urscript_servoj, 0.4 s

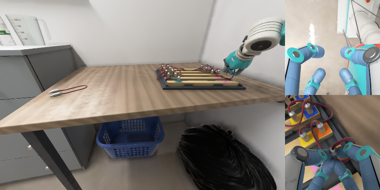R joints 38 81 -45 102 33 -65 -133, 544 -555 72, 59 -45 -67, -78 -13 -61, 3, tips 0 -10 120, 15 0 121, 0 6 116, -2 0 116. L joints 150 92 -112 134 -39 93 18, 233 280 309, -17 0 -99, 70 -71 -12, 34, tips 0 24 123, 24 0 123, 0 -24 123, -24 0 123. Torso joints 366. Base. Head -14 29. Camera 166 -23 204, 85 -22 -48, -25 -97 0
servoj([0.6640, 1.4067, -0.7930, 1.7863, 0.5837, -1.1402, -2.3157]) # right
rq_move(248) # right
set_thumb([0.000, -0.010, 0.120]) # right
set_index([0.015, 0.000, 0.121]) # right
set_middle([0.000, 0.006, 0.116]) # right
set_ring([-0.002, 0.000, 0.116]) # right
servoj([2.6215, 1.6079, -1.9464, 2.3423, -0.6854, 1.6292, 0.3141]) # left
rq_move(186) # left
set_thumb([0.000, 0.024, 0.123]) # left
set_index([0.024, 0.000, 0.123]) # left
set_middle([0.000, -0.024, 0.123]) # left
set_ring([-0.024, 0.000, 0.123]) # left
set_torso([0.366])
set_base([0.000, 0.000, 0.0000])
set_head([-0.2510, 0.4976])

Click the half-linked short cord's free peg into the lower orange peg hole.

servoj([0.6617, 1.3782, -0.8072, 1.7342, 0.5728, -1.1090, -2.3306]) # right
rq_move(255) # right
set_thumb([0.000, 0.010, 0.104]) # right
set_index([-0.019, 0.000, 0.093]) # right
set_middle([0.000, -0.017, 0.098]) # right
set_ring([0.017, 0.000, 0.099]) # right
rq_move(185) # left
set_index([0.024, 0.000, 0.124]) # left
set_middle([0.000, -0.023, 0.123]) # left
set_ring([-0.024, 0.000, 0.124]) # left
